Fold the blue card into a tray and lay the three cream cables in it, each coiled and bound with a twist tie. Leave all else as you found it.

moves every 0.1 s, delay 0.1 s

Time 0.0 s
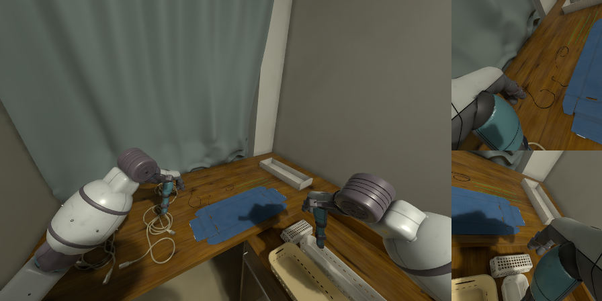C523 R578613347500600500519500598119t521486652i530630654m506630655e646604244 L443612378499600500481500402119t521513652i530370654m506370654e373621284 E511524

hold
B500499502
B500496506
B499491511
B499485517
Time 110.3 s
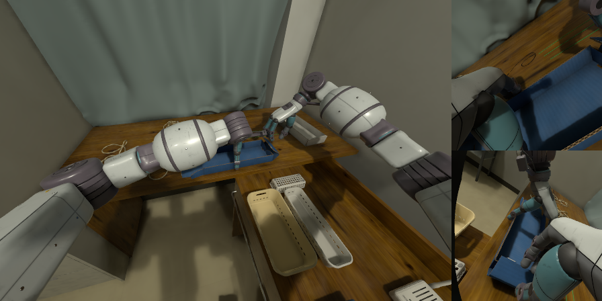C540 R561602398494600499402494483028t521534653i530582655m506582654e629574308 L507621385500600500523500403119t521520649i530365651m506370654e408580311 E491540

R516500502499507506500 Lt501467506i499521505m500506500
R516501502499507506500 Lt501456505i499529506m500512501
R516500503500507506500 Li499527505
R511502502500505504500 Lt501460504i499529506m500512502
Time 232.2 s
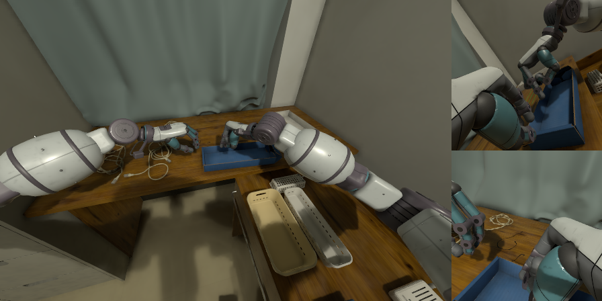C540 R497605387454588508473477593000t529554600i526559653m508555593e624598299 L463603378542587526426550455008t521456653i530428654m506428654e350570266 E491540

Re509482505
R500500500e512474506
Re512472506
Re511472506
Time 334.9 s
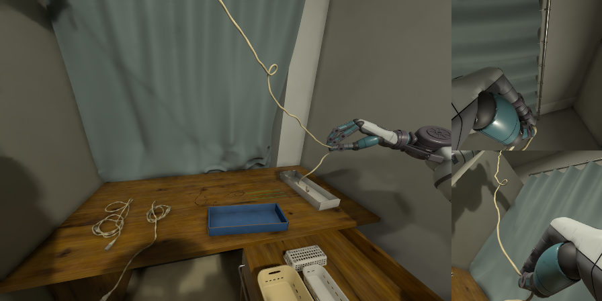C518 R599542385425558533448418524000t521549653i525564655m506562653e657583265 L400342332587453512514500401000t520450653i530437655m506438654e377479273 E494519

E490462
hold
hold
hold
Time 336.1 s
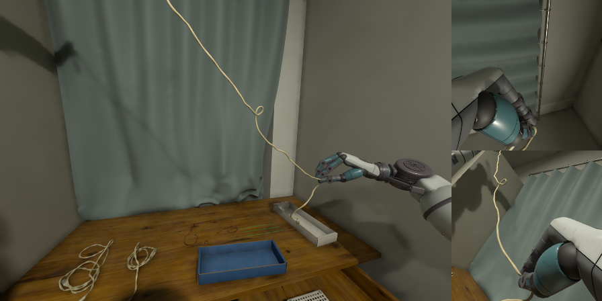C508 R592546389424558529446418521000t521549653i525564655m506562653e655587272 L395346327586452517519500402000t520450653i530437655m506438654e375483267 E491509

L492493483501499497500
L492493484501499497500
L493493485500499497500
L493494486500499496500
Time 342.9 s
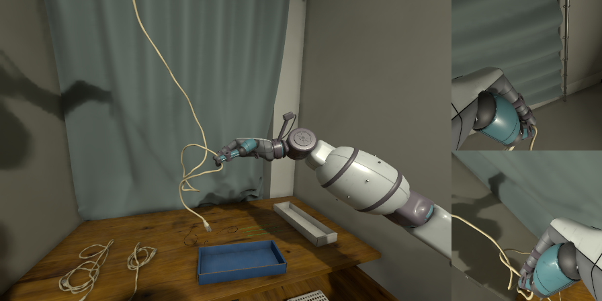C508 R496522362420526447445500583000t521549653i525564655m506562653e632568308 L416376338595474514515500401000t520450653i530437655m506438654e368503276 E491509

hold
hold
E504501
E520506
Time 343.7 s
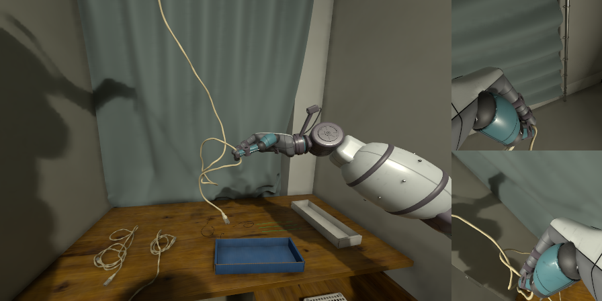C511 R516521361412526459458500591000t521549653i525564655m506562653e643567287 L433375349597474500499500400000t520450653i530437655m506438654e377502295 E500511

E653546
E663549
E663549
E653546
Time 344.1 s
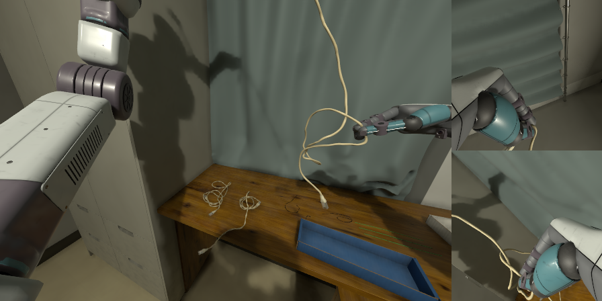C519 R579517335404526508508500600000t521549653i525564655m506562653e654563209 L501372366584474452450500413000t520450653i530437655m506438654e426499347 E529520

E634540
E607532
E575523
hold
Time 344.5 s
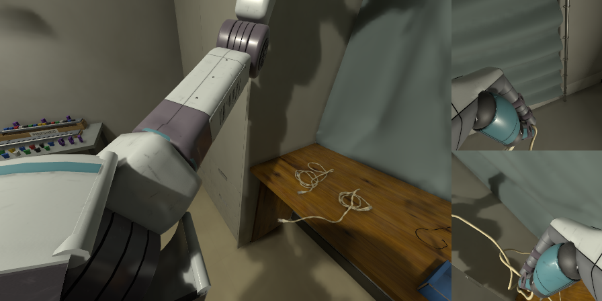C531 R630513261431526567569500572000t521549653i525564655m506562653e607559116 L589367334534474410406500465000t520450653i530437655m506438654e518494367 E569532

hold
hold
hold
hold
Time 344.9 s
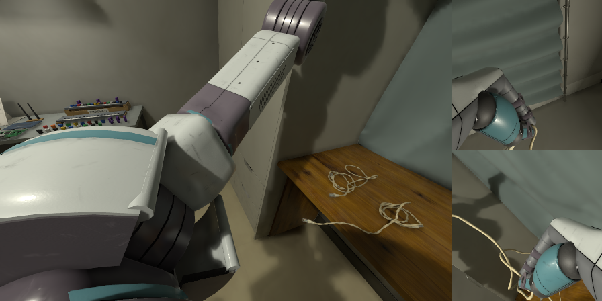C534 R633512242441526576579500561000t521549653i525564655m506562653e590558102 L603366320521474406402500478000t520450653i530437655m506438654e538493363 E577534

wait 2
E495498
E477491
E447479
E412466
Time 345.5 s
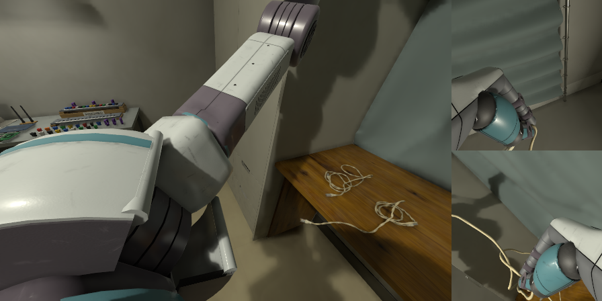C533 R633512245439526575578500563000t521549653i525564655m506562653e592558104 L601366322523474406403500476000t520450653i530437655m506438654e535493364 E576534

E381455
E362447
E355445
E363448
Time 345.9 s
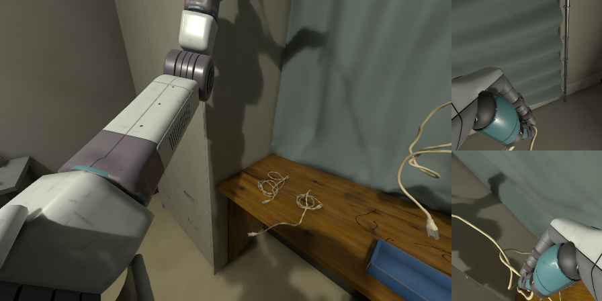C522 R608516306411526536538500593000t521549653i525564655m506562653e641562163 L543371359565474429426500432000t520450653i530437655m506438654e465498363 E547523

E384456
E416468
hold
hold
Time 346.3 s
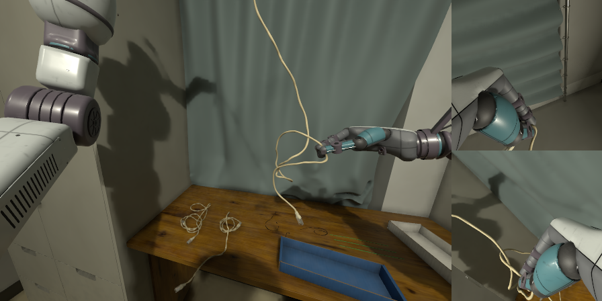C512 R560520347404526491491500600000t521549653i525564655m506562653e655566235 L478375364591474467466500406000t520450653i530437655m506438654e407502332 E520512

hold
hold
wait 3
R500498500 L500498499
R500492500e495505506 L499492497501500500500e507494502
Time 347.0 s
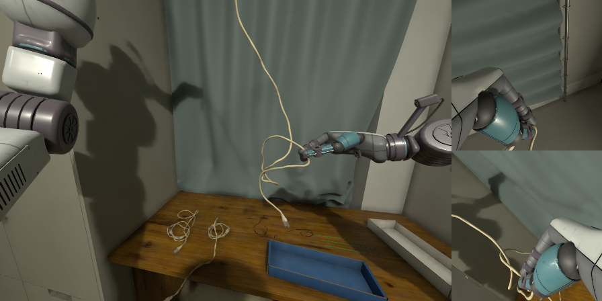C511 R555521350404526487486500599000t521549653i525564655m506562653e654567242 L472375363592474471470500405000t520450653i530437655m506438654e402502328 E517511

R499483499501500500500e490508511 L499484495e514488504
R499476498e487505513 L499476495e518480503
R500471498e486499513 L500472497e519474501
R500471498e487493510 L499471496501499500500e515473499
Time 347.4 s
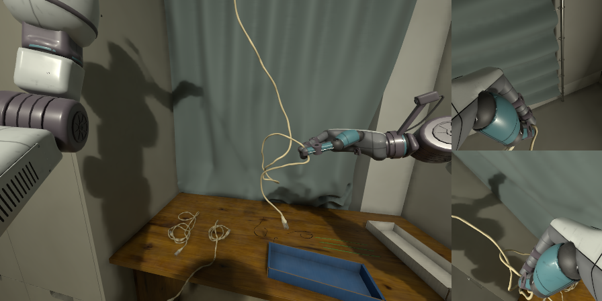C511 R555519351404526487487499599000t521549653i525564655m506562653e651573247 L472374363592474471470501405000t520450653i530437655m506438654e407502330 E517511

R500473499501500500500e488489507 L500474496e511475498
R499478499e490488504 L499478498e508478498
R499479500e490487503 L499479500e507479498
R499479500e489486503 L499478501e508478497
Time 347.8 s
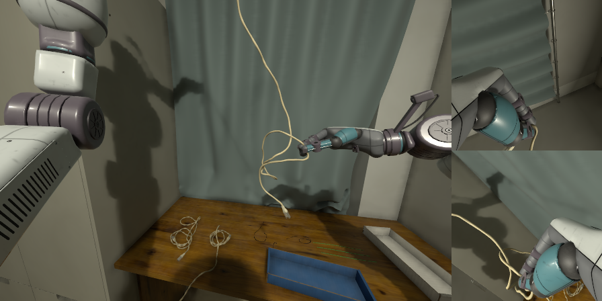C511 R556518354404526488487498599000t521549653i525564655m506562653e647580254 L473373365592475471471502404000t520450653i530437655m506438654e414501333 E517511

R500478500e488485503 L501478501e509477496
R501481501e486487503 L502480502e509479496
R501487502499500500500e485491501 L502486505499500500500e509484497
R500496503e485497500 L503495509e509492499
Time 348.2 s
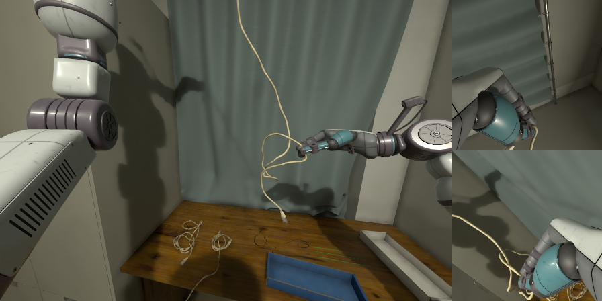C511 R558521359404526488487498599000t521549653i525564655m506562653e644586261 L474375370592474471471502404000t520450653i530437655m506438654e419503337 E517511

R501504504499500500500e489505501 L504504511e508501502
R501506504e494506502 L502506509499500500500e505503502
Re499503502 L501502504
hold
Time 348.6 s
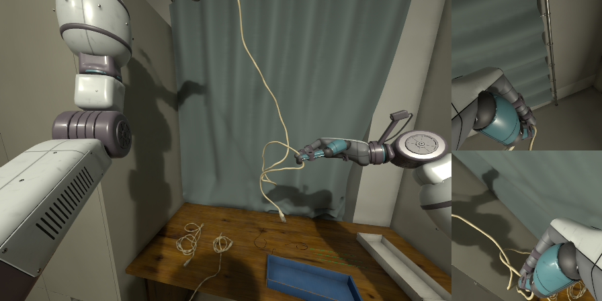C511 R559527365404526487487500599000t521549653i525564655m506562653e641593265 L477381378592474472471501404000t520450653i530437655m506438654e423509342 E517511

R499497497500500500500
hold
hold
B498501500
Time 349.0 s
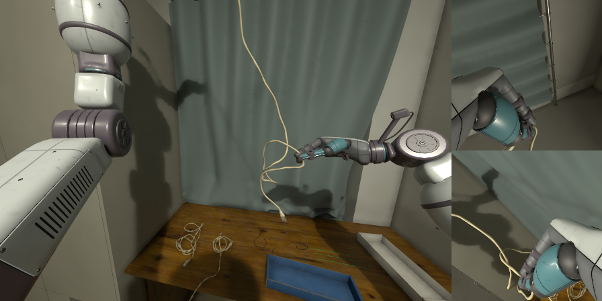C511 R559526364404526487487500599000t521549653i525564655m506562653e640592265 L476381377592474471470500405000t520450653i530437655m506438654e423508341 E517511

B494503501
B488506501
B480510502
B473513502
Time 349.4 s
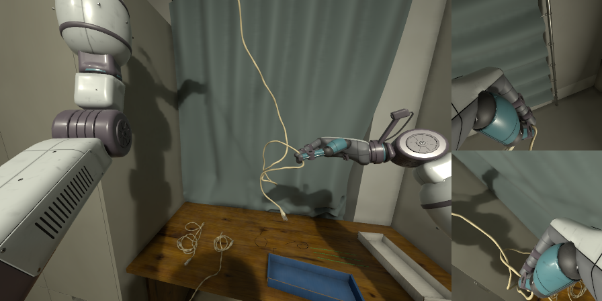C511 R559527364404526487487500599000t521549653i525564655m506562653e639592263 L477381378592474471470500404000t520450653i530437655m506438654e422508339 E517511

L494497493500500500500 B467516503
L495498495 B462519503
B457522504
B452524504
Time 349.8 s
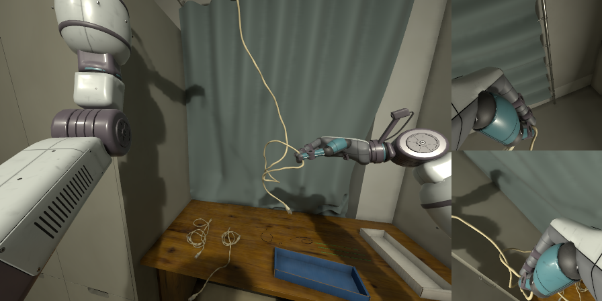C511 R559526364404526487487500599000t521549653i525564655m506562653e639592263 L476381377592474471470500405000t520450653i530437655m506438654e421508339 E517511

B447526504
B443528505
B440530505
B437531506
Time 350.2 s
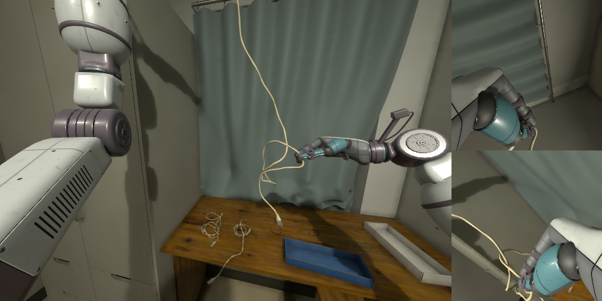C511 R559527364404526487487500599000t521549653i525564655m506562653e640592264 L477381377592474471470500405000t520450653i530437655m506438654e423508340 E517512

B435532506
B434533506
B433533505
B433533505
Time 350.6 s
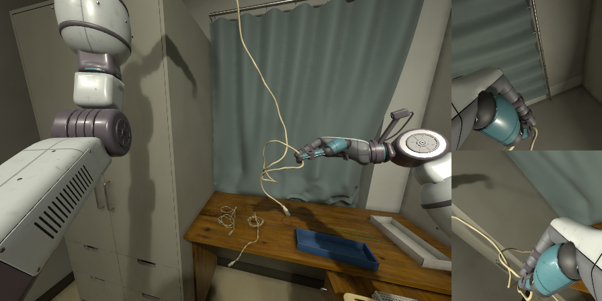C511 R559526364404526487487500599000t521549653i525564655m506562653e641592265 L476381377592474471470500405000t520450653i530437655m506438654e423508341 E517511

B433533506
B435533506
B437532506
B439530505
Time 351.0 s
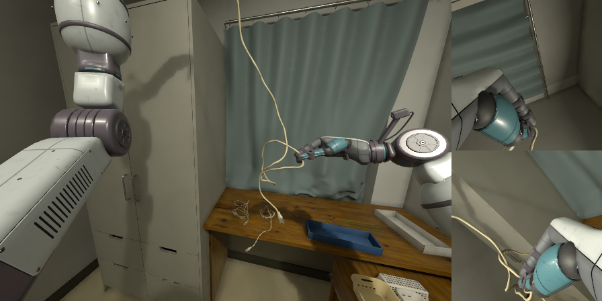C511 R559526364404526487487500599000t521549653i525564655m506562653e641592265 L476381377592474471470500405000t520450653i530437655m506438654e423508341 E517511

B442528505
B446527505
B450525504
B454522504
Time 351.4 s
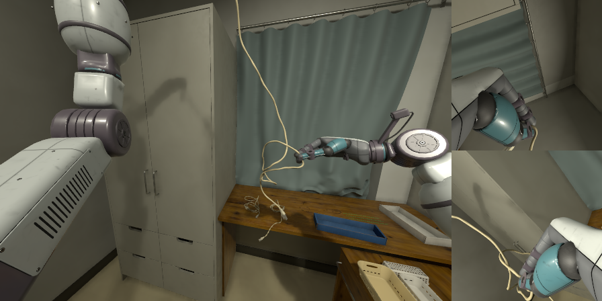C511 R559526364404526487487500599000t521549653i525564655m506562653e641592265 L476381377592474471470500405000t520450653i530437655m506438654e423508341 E517511

B460520503
B466517503
B472514502
B478511502
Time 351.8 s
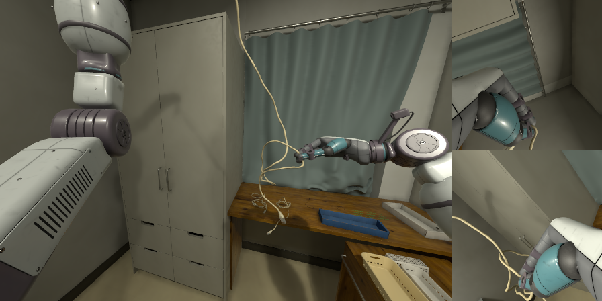C511 R559526364404526487487500599000t521549653i525564655m506562653e641592265 L476380377592474471470500404000t520450653i530437655m506438654e424508341 E517511

B484508502
B491505501
hold
hold
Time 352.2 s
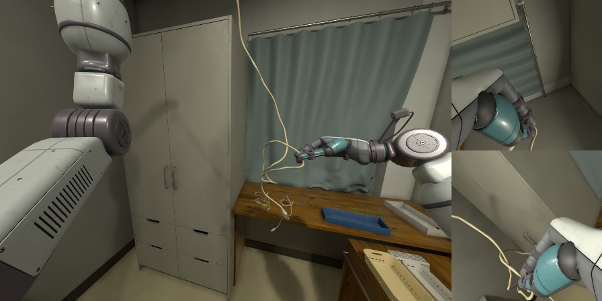C511 R559526364404526487487500599000t521549653i525564655m506562653e641592265 L476381377592474471470500404000t520450653i530437655m506438654e423508341 E517511

hold
hold
hold
hold
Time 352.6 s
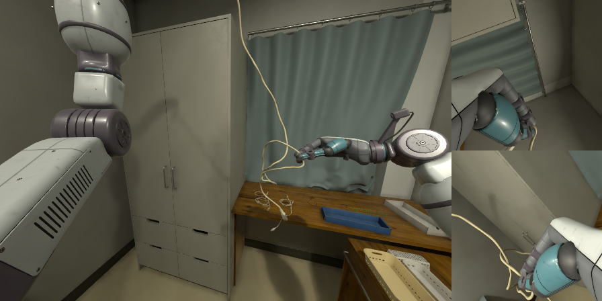C511 R559527364404526487487500599000t521549653i525564655m506562653e640592264 L477381377592474471470500405000t520450653i530437655m506438654e423508340 E517511

hold
hold
hold
hold
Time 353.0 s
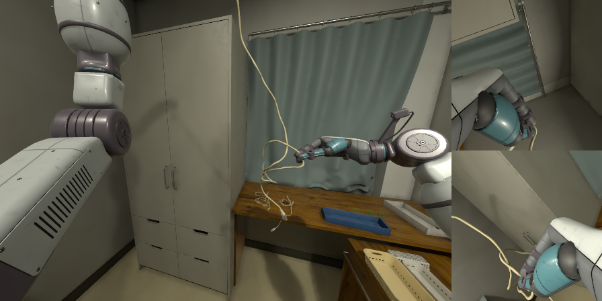C511 R559526364404526487487500599000t521549653i525564655m506562653e641592265 L476381377592474471470500405000t520450653i530437655m506438654e423508341 E517511

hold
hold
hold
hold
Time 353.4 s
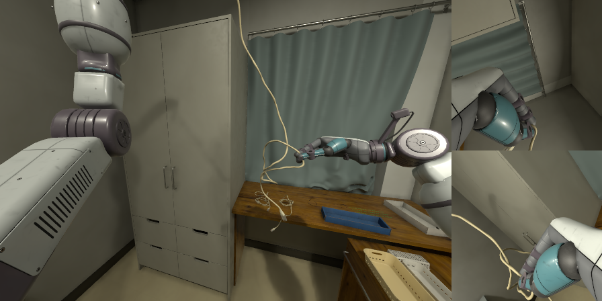C511 R559526364404526487487500599000t521549653i525564655m506562653e641592265 L476381377592474471470500405000t520450653i530437655m506438654e423508341 E517511

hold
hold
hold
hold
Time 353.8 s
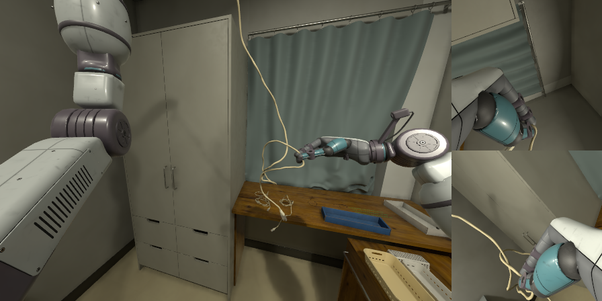C511 R559526364404526487487500599000t521549653i525564655m506562653e641592265 L476381377592474471470500405000t520450653i530437655m506438654e423508341 E517511

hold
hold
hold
R494526500500501496500
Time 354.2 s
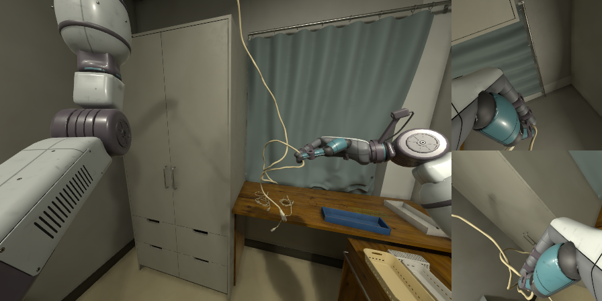C511 R559526364404526487487500599000t521549653i525564655m506562653e641592265 L476381377592474471470500405000t520450653i530437655m506438654e423508341 E517511

R489552500501502493500
R487566500501502491500
R487563499501502491500
R486563499501502491500
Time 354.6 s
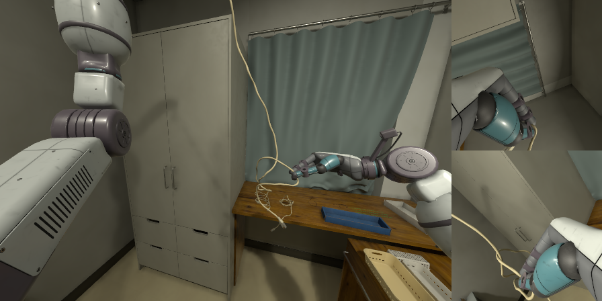C511 R555544364407534489489500599000t521549653i525564655m506562653e641599260 L476381377592474471470500405000t520450653i530437655m506438654e423508341 E517511

R485564499501502490500e502516482
R484562500501502490500
R483560501500502491500
R481559502500502492500
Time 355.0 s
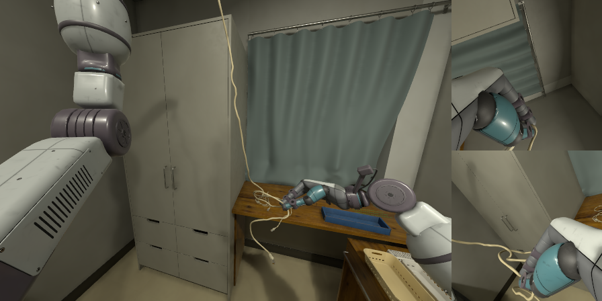C511 R549571364412546493492500600000t521549653i525564655m506562653e641606253 L476381377592474471470500405000t520450653i530437655m506438654e423508341 E517511

R478557502501502492500
R476554503501501492500
R474552503501501493500
R473550504501501493500
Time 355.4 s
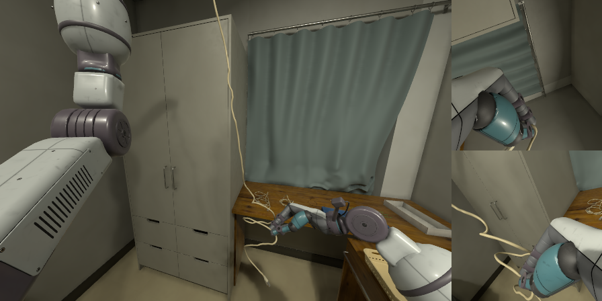C511 R541595365417556495494500600000t521549653i525564655m506562653e638614250 L476381377592474471470500405000t520450653i530437655m506438654e423508341 E517511

R471550504500501493500
R468547506500501494500e484515508
R466545507500501494500
R466545506501500494500
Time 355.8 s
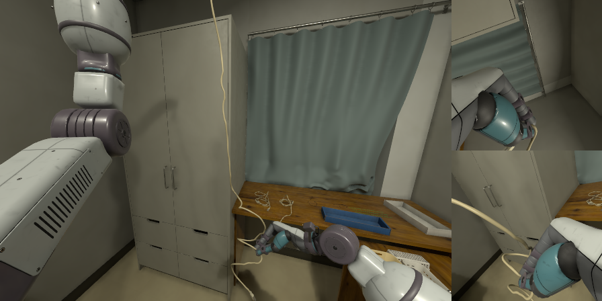C511 R529616368423564496495500600000t521549653i525564655m506562653e632621252 L476381377592474471470500405000t520450653i530437655m506438654e423508341 E517511

R465544506501500495500
R465544507501500495500
R465543507500501495500
R466545506500501494500
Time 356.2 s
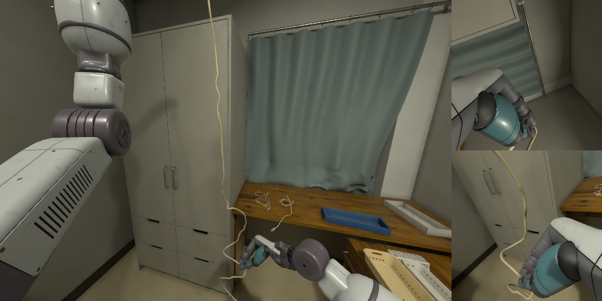C511 R515635370428569496494500600000t521549653i525564655m506562653e622629257 L476381377592474471470500405000t520450653i530437655m506438654e423508341 E517511

R465544506501500494500
R465544507501500494500e471516510
R467541506501501495500e472515509
R479526504
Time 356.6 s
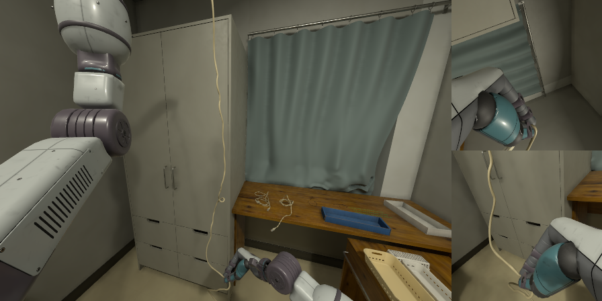C511 R500654373434575496495500600000t521549653i525564655m506562653e610637261 L476381377592474471470500405000t520450653i530437655m506438654e423508341 E517511

R492509501500500499500
hold
hold
hold
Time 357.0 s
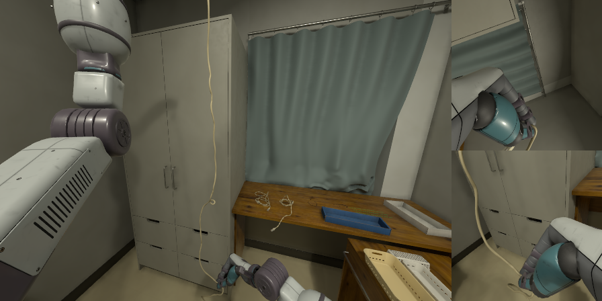C511 R495661374436577497495500600000t521549653i525564655m506562653e605639263 L476380377592474471470500405000t520450653i530437655m506438654e423508340 E517511

hold
hold
E499503
E494521
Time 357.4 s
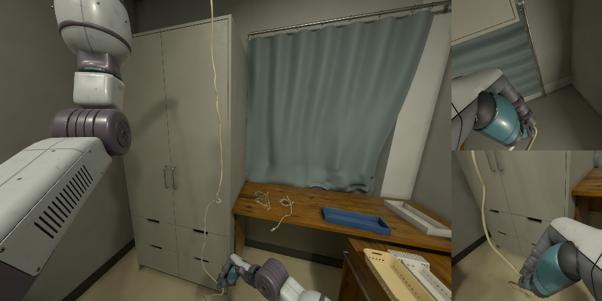C511 R495661374436577497495500600000t521549653i525564655m506562653e605639262 L476381377592474471470500405000t520450653i530437655m506438654e423508341 E517511

E486548
E480572
E478576
E484557
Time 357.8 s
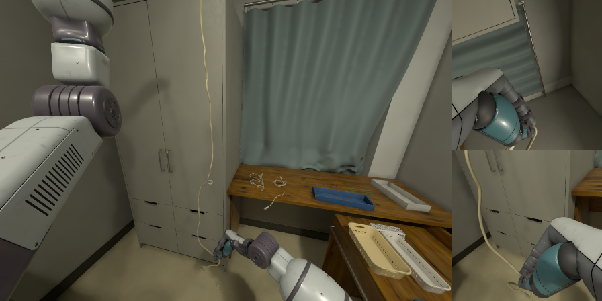C520 R489658374436577494491500600000t521549653i525564655m506562653e603635267 L470377376593474475474500403000t520450653i530437655m506438654e418504337 E515520

hold
hold
hold
hold
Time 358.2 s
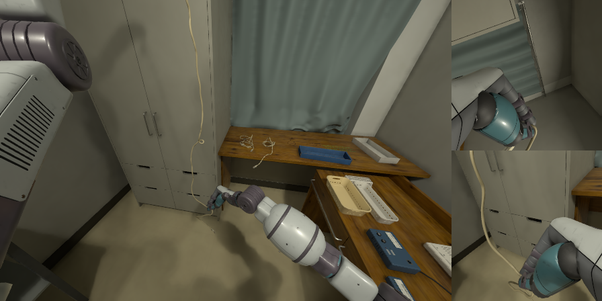C531 R481653374436577490485500599000t521549653i525564655m506562653e601631273 L462373375595474480480500402000t520450653i530437655m506438654e413500334 E512531

hold
hold
hold
hold
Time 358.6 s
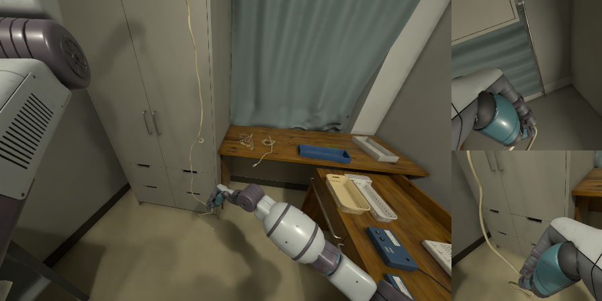C531 R481653374436577490485500599000t521549653i525564655m506562653e601631274 L462373375595474480480500402000t520450653i530437655m506438654e412500334 E512531

hold
hold
hold
hold
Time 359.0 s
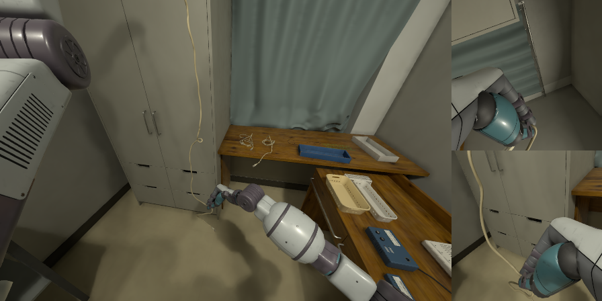C531 R481653374436577490485500599000t521549653i525564655m506562653e601631274 L462373375595474480480500402000t520450653i530437655m506438654e412500334 E512531

hold
hold
hold
hold
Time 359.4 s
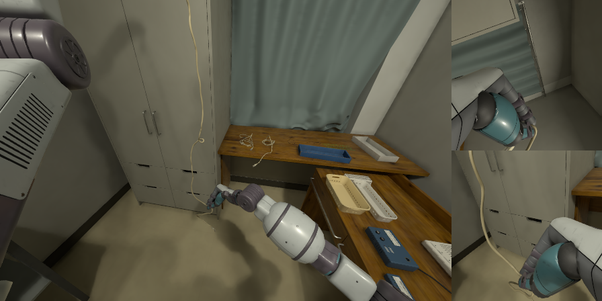C531 R481653374436577490485500599000t521549653i525564655m506562653e601631274 L462373375595474480480500402000t520450653i530437655m506438654e412500334 E512531

hold
R500501500t503523491i503482493m501496497
Rt502507496i504496498m500508500
Rt501483500i504517501m500524501
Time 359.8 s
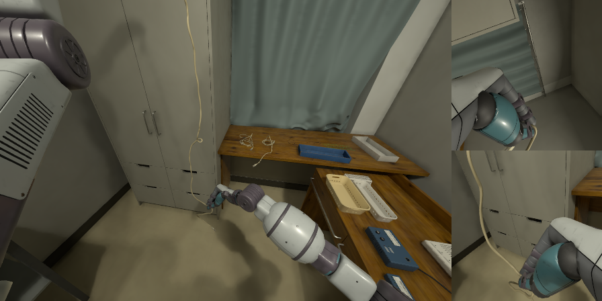C531 R481653374436577490485500599000t521549653i525564655m506562653e601631274 L462373375595474480480500402000t520450653i530437655m506438654e412500334 E512531

Rt500470501i501530500m500529502
Rt499467500i502533499m500522501
Rt500479500m500517500
Rt500493499i502509499
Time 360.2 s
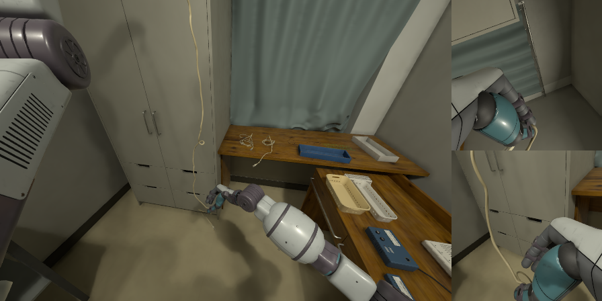C531 R481653374436577490485500599035t522530654i528584655m506586655e601631273 L462373375595474480480500402000t520450653i530437655m506438654e412500334 E512531

Rm500506500
hold
hold
hold
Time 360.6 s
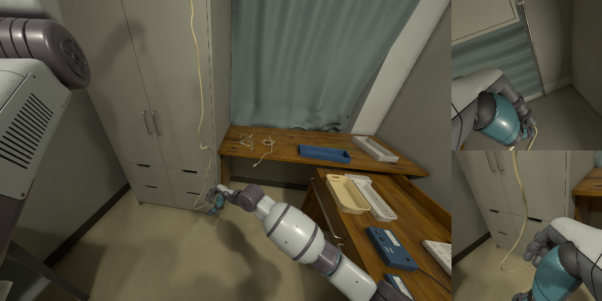C531 R481653374436577490485500599061t522517653i530598654m506598654e601631273 L462373375595474480480500402000t520450653i530437655m506438654e412500334 E512531

hold
hold
hold
hold
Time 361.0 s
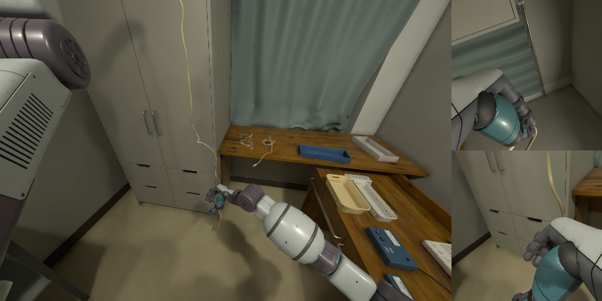C531 R481653374436577490485500599061t522517653i530598654m506598655e601631273 L462373375595474480480500402000t520450653i530437655m506438654e412500334 E512531

hold
hold
hold
hold
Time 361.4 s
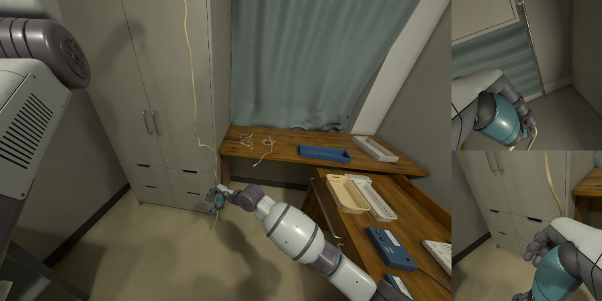C531 R481653374436577490485500599061t522517653i530598654m506598655e601631273 L462373375595474480480500402000t520450653i530437655m506438654e412500334 E512531

hold
R505496500500500501500t500498500i500502500m500502500
R520485499499500505500t500495500i500505500m500506500
R534475498499500508500t500493500i500508500m500508500
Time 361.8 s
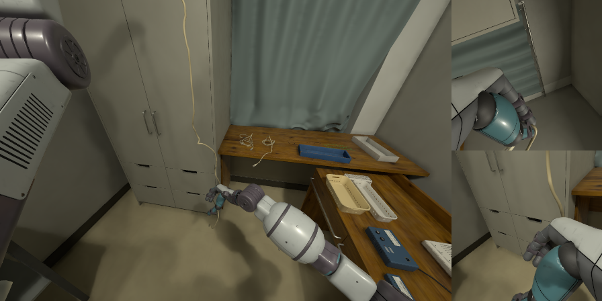C531 R481653374436576490485500599061t522517653i530599654m506598655e602631273 L462373375595474480480500402000t520450653i530437655m506438654e413500334 E512531

R541471497499500509500t500494500
R541470497498500510500
R540470497498500510500
R539471498498500510500
